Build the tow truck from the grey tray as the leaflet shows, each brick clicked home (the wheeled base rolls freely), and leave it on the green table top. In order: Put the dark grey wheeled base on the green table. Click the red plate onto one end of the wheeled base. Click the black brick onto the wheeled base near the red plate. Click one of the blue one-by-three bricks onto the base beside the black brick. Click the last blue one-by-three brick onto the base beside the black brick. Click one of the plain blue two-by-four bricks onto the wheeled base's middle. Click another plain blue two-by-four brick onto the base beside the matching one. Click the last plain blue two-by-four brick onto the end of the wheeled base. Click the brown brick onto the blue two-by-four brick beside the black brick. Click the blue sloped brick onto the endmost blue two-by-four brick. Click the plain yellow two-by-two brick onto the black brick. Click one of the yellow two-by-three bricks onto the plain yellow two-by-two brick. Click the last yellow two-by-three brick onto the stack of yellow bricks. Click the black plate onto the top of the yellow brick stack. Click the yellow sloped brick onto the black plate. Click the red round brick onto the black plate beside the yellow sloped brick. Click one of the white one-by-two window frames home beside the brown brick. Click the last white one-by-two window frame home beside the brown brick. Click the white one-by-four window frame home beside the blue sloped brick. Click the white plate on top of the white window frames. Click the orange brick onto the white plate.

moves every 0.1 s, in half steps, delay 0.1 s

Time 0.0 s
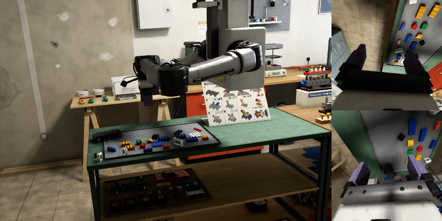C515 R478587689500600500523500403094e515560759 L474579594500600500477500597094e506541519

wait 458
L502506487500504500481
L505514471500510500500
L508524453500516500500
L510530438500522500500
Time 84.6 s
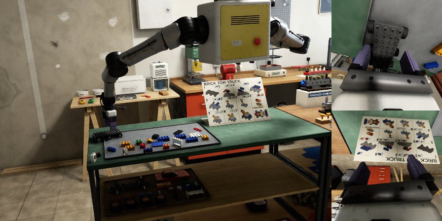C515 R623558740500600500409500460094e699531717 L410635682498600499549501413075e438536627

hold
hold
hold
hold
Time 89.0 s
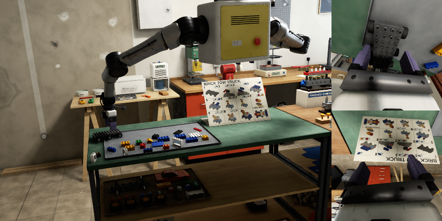C515 R623558740500600500409500460094e699531717 L410635682498600499549501413075e438536627

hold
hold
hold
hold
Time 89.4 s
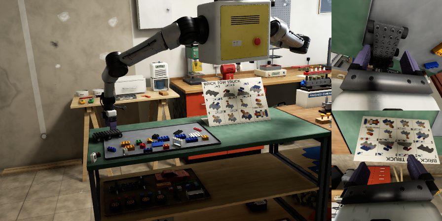C515 R623558740500600500409500460094e699531717 L410635682498600499549501413075e438536627

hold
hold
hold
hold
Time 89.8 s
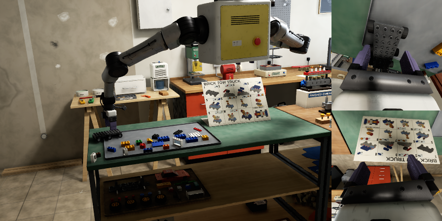C515 R623558740500600500409500460094e699531717 L410635682498600499549501413075e438536627

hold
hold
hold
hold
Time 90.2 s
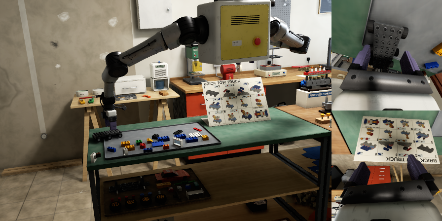C515 R623558740500600500409500460094e699531717 L410635682498600499549501413075e438536627

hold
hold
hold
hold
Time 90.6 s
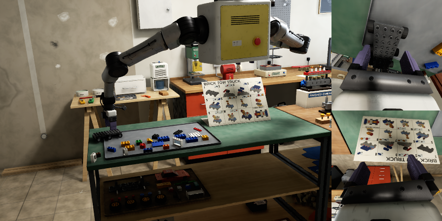C515 R623558740500600500409500460094e699531717 L410635682498600499549501413075e438536627

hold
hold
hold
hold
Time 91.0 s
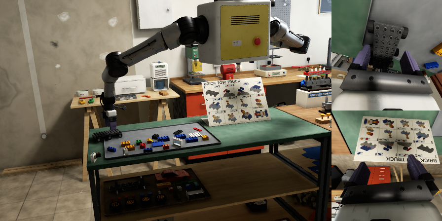C515 R623558740500600500409500460094e699531717 L410635682498600499549501413075e438536627

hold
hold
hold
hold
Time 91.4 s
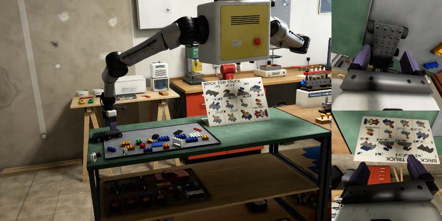C515 R623558740500600500409500460094e699531717 L410635682498600499549501413075e438536627

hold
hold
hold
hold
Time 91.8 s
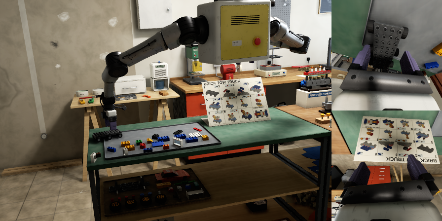C515 R623558740500600500409500460094e699531717 L410635682498600499549501413075e438536627

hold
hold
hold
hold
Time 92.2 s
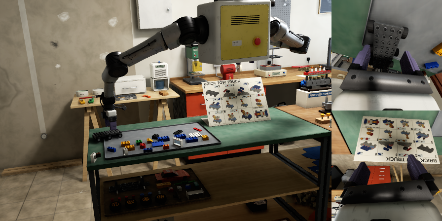C515 R623558740500600500409500460094e699531717 L410635682498600499549501413075e438536627

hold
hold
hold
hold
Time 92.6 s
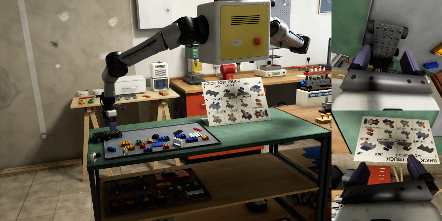C515 R623558740500600500409500460094e699531717 L410635682498600499549501413075e438536627

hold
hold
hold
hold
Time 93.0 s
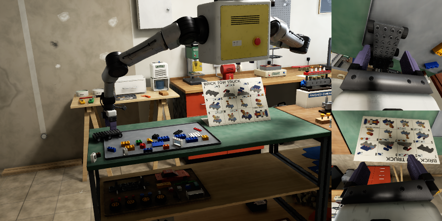C515 R623558740500600500409500460094e699531717 L410635682498600499549501413075e438536627

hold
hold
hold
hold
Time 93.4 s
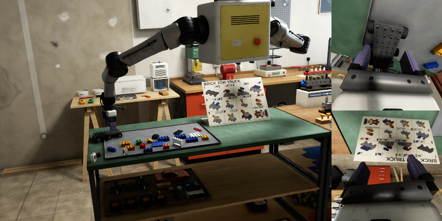C515 R623558740500600500409500460094e699531717 L410635682498600499549501413075e438536627

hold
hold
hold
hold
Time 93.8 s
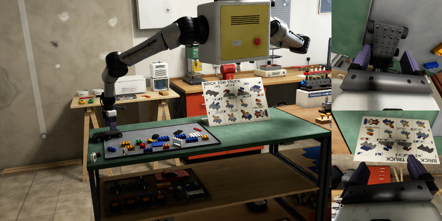C515 R623558740500600500409500460094e699531717 L410635682498600499549501413075e438536627

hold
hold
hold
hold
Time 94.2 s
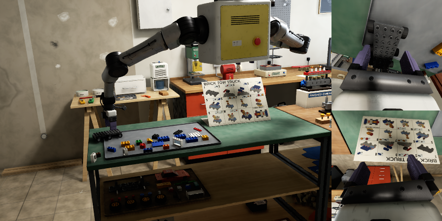C515 R623558740500600500409500460094e699531717 L410635682498600499549501413075e438536627

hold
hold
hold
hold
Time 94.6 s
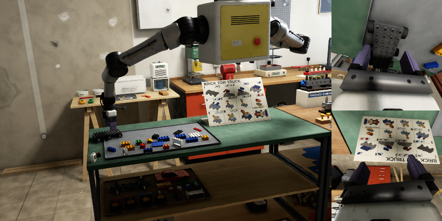C515 R623558740500600500409500460094e699531717 L410635682498600499549501413075e438536627

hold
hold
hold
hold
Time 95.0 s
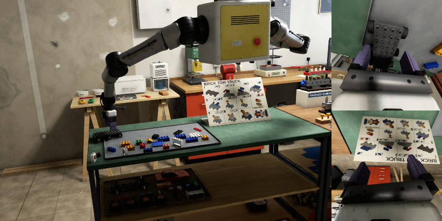C515 R623558740500600500409500460094e699531717 L410635682498600499549501413075e438536627

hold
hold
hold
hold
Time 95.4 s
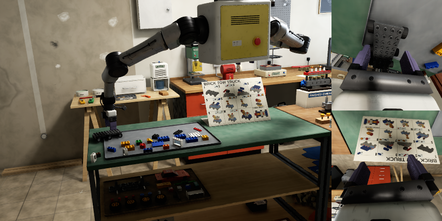C515 R623558740500600500409500460094e699531717 L410635682498600499549501413075e438536627

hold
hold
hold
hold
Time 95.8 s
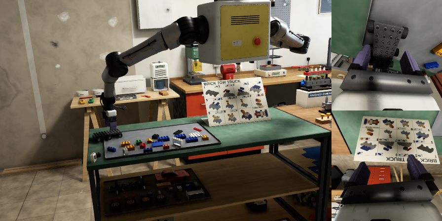C515 R623558740500600500409500460094e699531717 L410635682498600499549501413075e438536627

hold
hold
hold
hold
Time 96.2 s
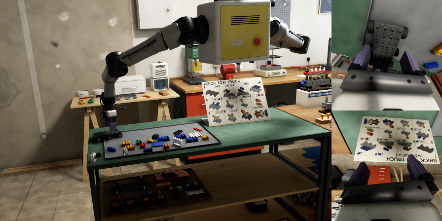C515 R623558740500600500409500460094e699531717 L410635682498600499549501413075e438536627

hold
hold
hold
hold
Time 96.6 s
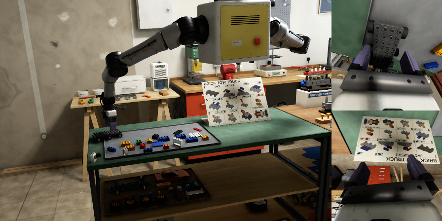C515 R623558740500600500409500460094e699531717 L410635682498600499549501413075e438536627

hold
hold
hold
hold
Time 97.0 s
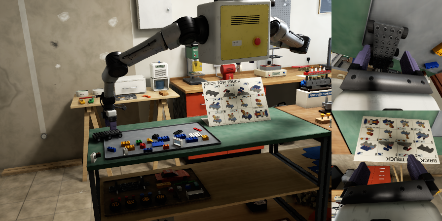C515 R623558740500600500409500460094e699531717 L410635682498600499549501413075e438536627

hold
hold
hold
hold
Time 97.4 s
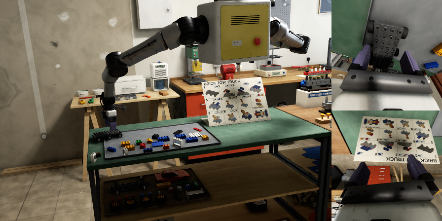C515 R623558740500600500409500460094e699531717 L410635682498600499549501413075e438536627

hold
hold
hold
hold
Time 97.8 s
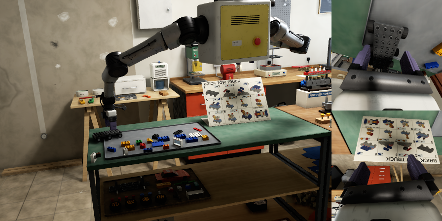C515 R623558740500600500409500460094e699531717 L410635682498600499549501413075e438536627

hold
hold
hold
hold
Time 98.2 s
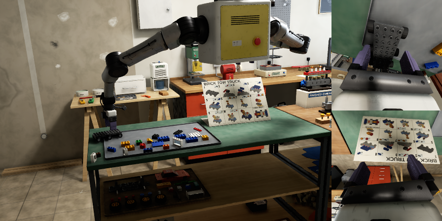C515 R623558740500600500409500460094e699531717 L410635682498600499549501413075e438536627

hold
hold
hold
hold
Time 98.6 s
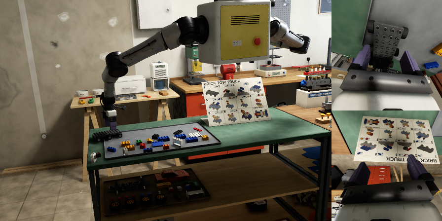C515 R623558740500600500409500460094e699531717 L410635682498600499549501413075e438536627

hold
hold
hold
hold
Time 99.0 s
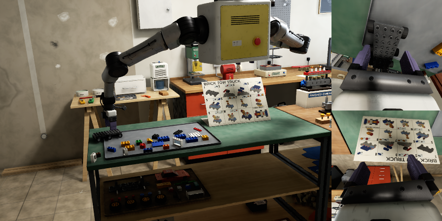C515 R623558740500600500409500460094e699531717 L410635682498600499549501413075e438536627

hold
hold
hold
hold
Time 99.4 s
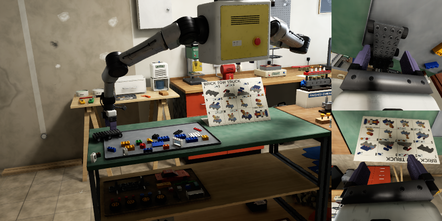C515 R623558740500600500409500460094e699531717 L410635682498600499549501413075e438536627

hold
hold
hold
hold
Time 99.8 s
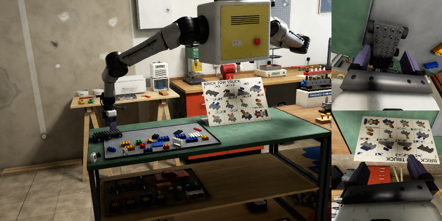C515 R623558740500600500409500460094e699531717 L410635682498600499549501413075e438536627

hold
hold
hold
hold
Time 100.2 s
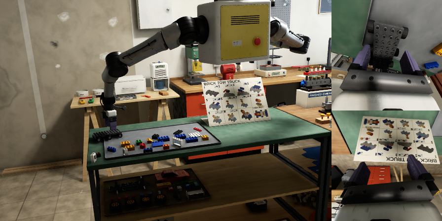C515 R623558740500600500409500460094e699531717 L410635682498600499549501413075e438536627

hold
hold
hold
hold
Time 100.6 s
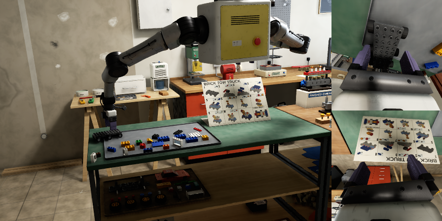C515 R623558740500600500409500460094e699531717 L410635682498600499549501413075e438536627

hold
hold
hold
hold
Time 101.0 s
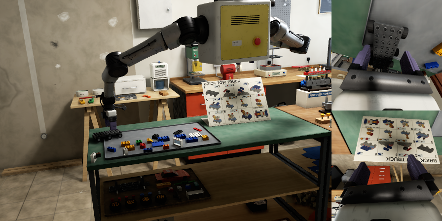C515 R623558740500600500409500460094e699531717 L410635682498600499549501413075e438536627

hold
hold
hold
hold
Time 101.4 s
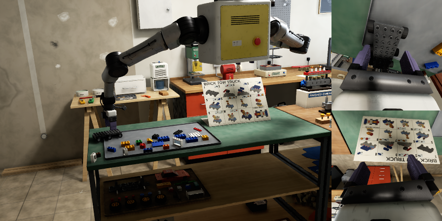C515 R623558740500600500409500460094e699531717 L410635682498600499549501413075e438536627

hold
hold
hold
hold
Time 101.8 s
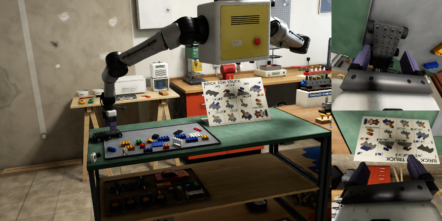C515 R623558740500600500409500460094e699531717 L410635682498600499549501413075e438536627

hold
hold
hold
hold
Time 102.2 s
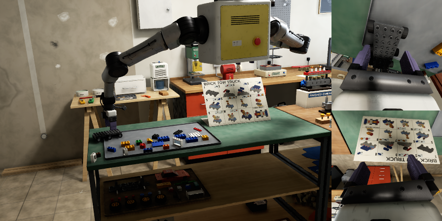C515 R623558740500600500409500460094e699531717 L410635682498600499549501413075e438536627

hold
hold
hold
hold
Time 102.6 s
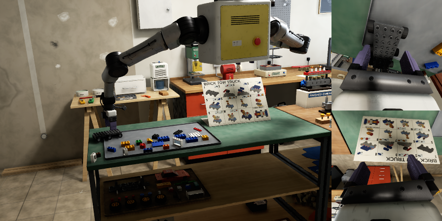C515 R623558740500600500409500460094e699531717 L410635682498600499549501413075e438536627

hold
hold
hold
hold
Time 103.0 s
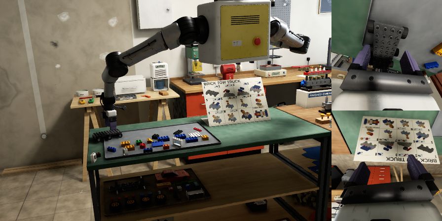C515 R623558740500600500409500460094e699531717 L410635682498600499549501413075e438536627

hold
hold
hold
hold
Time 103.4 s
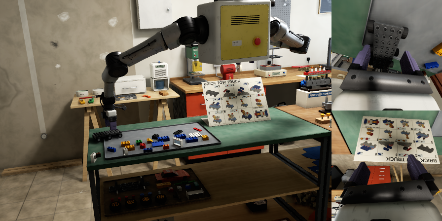C515 R623558740500600500409500460094e699531717 L410635682498600499549501413075e438536627

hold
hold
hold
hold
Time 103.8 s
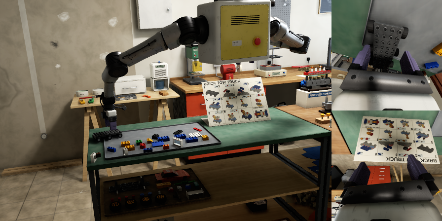C515 R623558740500600500409500460094e699531717 L410635682498600499549501413075e438536627

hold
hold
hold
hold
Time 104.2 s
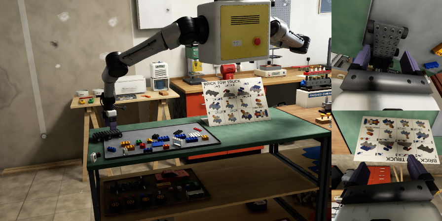C515 R623558740500600500409500460094e699531717 L410635682498600499549501413075e438536627

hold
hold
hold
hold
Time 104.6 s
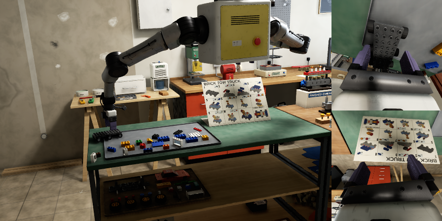C515 R623558740500600500409500460094e699531717 L410635682498600499549501413075e438536627

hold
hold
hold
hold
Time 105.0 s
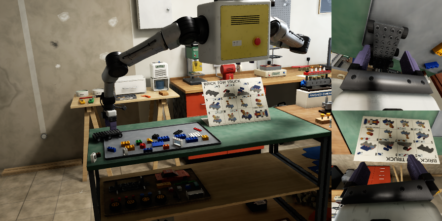C515 R623558740500600500409500460094e699531717 L410635682498600499549501413075e438536627

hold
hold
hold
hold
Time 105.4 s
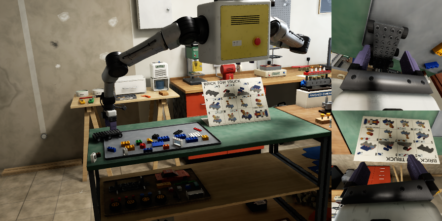C515 R623558740500600500409500460094e699531717 L410635682498600499549501413075e438536627

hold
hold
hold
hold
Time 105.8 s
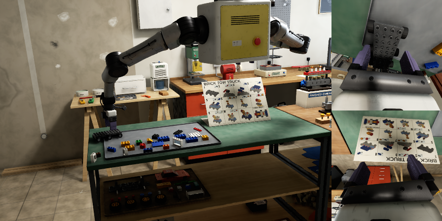C515 R623558740500600500409500460094e699531717 L410635682498600499549501413075e438536627

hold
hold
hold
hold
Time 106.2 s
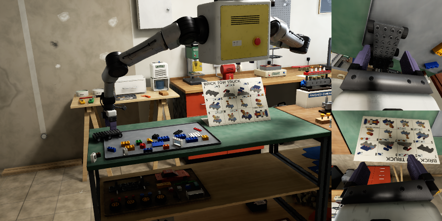C515 R623558740500600500409500460094e699531717 L410635682498600499549501413075e438536627

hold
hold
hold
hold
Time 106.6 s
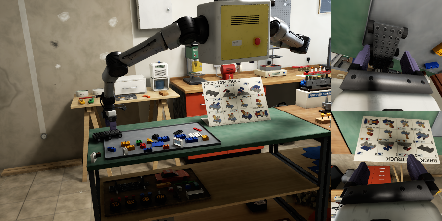C515 R623558740500600500409500460094e699531717 L410635682498600499549501413075e438536627

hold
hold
L504508507
L506518513
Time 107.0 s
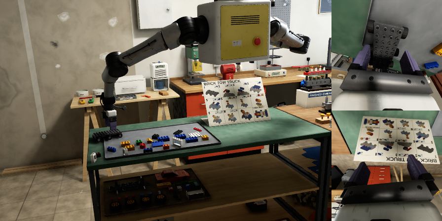C515 R623558740500600500409500460094e699531717 L410635682498600499549501413075e438536627

L506532511501502502500
L503540503
L500534500
L500520500
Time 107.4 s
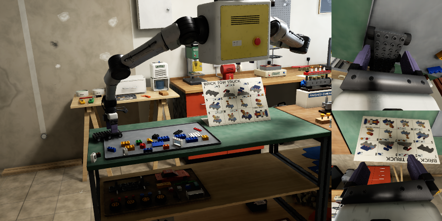C515 R623558740500600500409500460094e699531717 L411641684497600500548501412075e441540630

hold
L500502500
L500502500500500500460
L500500500500500500460
